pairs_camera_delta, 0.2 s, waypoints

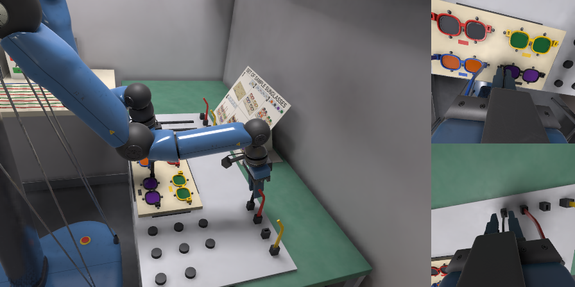R 127 147 928, 7 80 60, 30 55 -77, 24. L -204 42 970, 8 80 60, 30 55 -78, 7. Base. Camera 1503, 13 -83 -54

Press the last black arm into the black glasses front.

R: position x=+0 y=+0 z=+0 rotation rx=+0.1 ry=+0.0 rz=+0.1 grip=-24 | L: position x=-1 y=+5 z=+4 rotation rx=+0.0 ry=+0.0 rz=+0.0 grip=-7 | base forward=+0 left=+0 turn_left=+0.0
